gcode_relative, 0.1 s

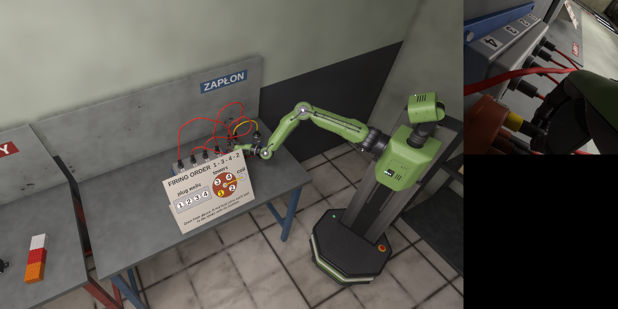R 391 -770 156, -29 -95 -7, 96 -29 1, 7, tips 12 33 124, 22 55 125, 7 55 125, -10 43 56. Base. Camera 1238 23 1348, -49 -46 -75, -68 74 -1

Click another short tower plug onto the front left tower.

G91 G1 X-1.2 Y2.5 Z3.0 A-0.2 B-0.2 C0.0 S0.0
